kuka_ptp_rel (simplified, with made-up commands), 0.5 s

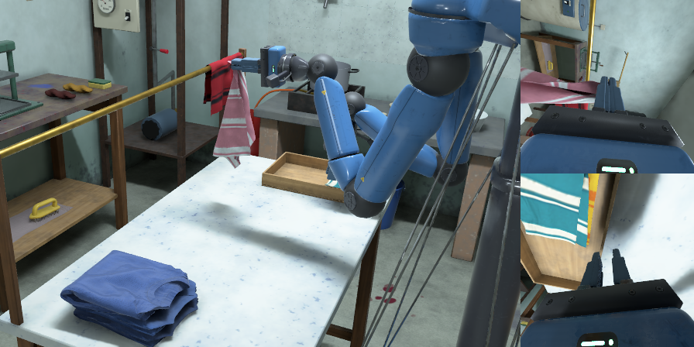R joints -4 -11 134 -4 -113 -22, 371 -207 94, 18 -5 -98, -40 91 -12, 22. L joints -34 17 132 -37 -69 -72, 584 26 437, 100 0 -7, 7 0 100, 2. Torso joints 670. Base. Camera -28 1345 759, 35 -85 -39, -92 -39 5

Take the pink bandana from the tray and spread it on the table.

L: GRIP(0.0)
